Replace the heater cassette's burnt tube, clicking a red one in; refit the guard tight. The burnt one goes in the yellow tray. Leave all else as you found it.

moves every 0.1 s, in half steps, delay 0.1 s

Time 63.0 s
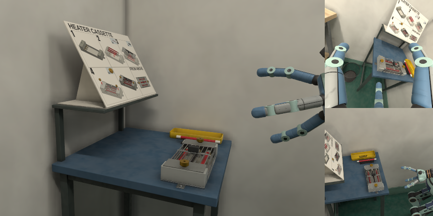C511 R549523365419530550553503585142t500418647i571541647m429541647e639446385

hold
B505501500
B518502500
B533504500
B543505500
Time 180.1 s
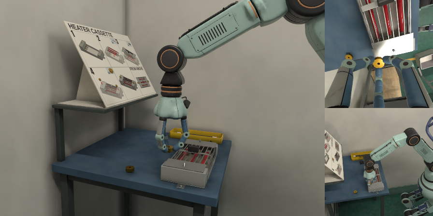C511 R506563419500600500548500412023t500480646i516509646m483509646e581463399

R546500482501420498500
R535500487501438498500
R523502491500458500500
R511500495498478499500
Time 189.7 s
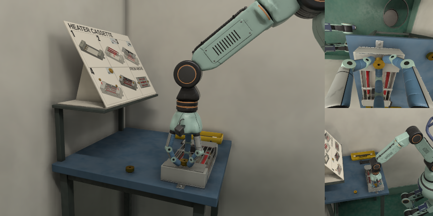C511 R516572415500600500441500581022t500481645i517508645m484510646e585460397

R499498502500620500500i489496495m509492495
R500498500502618501500
R500498500502618501500
R500498500500618500500
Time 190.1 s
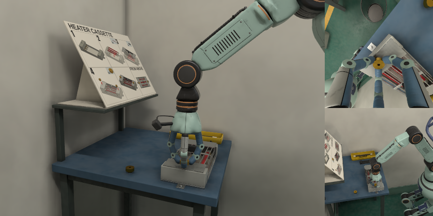C511 R516572415500600500527500596022t500481645i517509645m483509646e585460398

R499498502500620500500
R499498502500620500500
R500498500500620500500
R500498500500612500500t500509496m512494494
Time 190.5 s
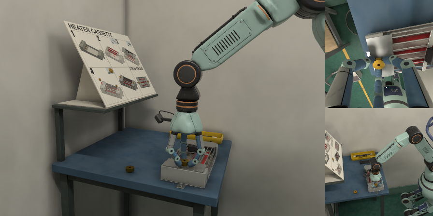C511 R516572415500600499592500539022t500481645i516509645m482509646e585460398

R499498502502570501500
hold
R500498500501504498500
hold
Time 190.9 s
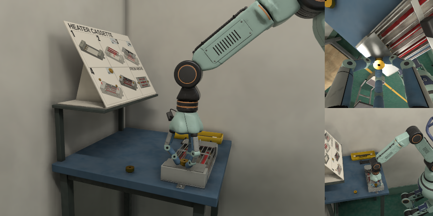C511 R515572415500600500600500498022t500482645i516509645m483510646e585460398

Rt500507497i493496496m509494495
R500498500500498500500t500504498i496498498m505496497
R499498502500496500500t500501499i499499499m502499499
R501498503500486500500t500499500i501500500m499501500
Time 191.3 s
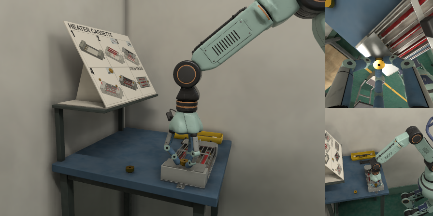C511 R515572415500600500600500498023t500481645i517510645m482510646e585460398

R502498501499446502500t500497500i502501500m498501500
R500498500500404500500t500496500i503502500m497502500
R500498500500384500500
R500500500500382500500i502501500
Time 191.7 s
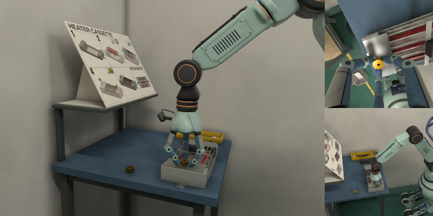C511 R515572415500600500589500546029t500478645i519511645m479511646e585460398

R500500500500382500500t500498501i503501501
R500500500500382500500t500498501m499501500
R500500500498380499500t500497501i502501501
R500498500498380499500
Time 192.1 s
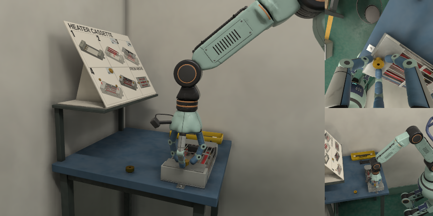C511 R515572415500600500520500598034t500475646i522512646m478512646e585460397

R500498500500382500500i501501500
R500500500500382500500
R500500500500382500500
R500500500500382500500
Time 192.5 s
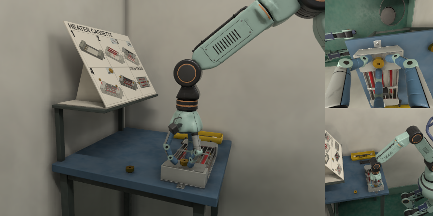C511 R515572415500600500437500578036t500474646i522513646m477513646e585460397

R500500500500382500500
R500500500498382499500
R500500500498382499500
R500500500500382500500
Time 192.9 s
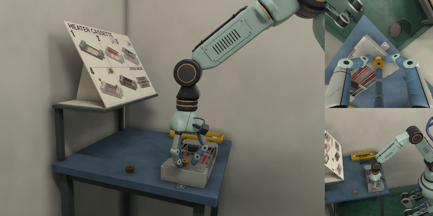C511 R515572415500600500400500501036t500474646i523513646m477513646e585460398

R500500500500380500500
R500500500500382500500
R500500500500382500500
R500500500500382500500
